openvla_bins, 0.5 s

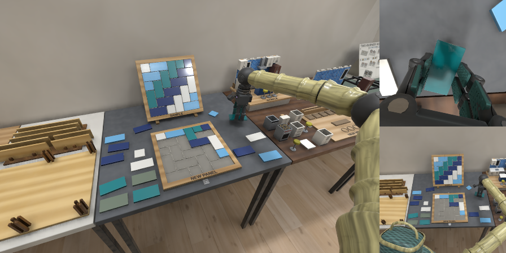R 278 -65 978, 0 77 63, 3 -63 77, 47. Base. Camera 623, 0 -78 -63

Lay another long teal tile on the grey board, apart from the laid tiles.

54 160 86 129 176 167 86 128 128 128
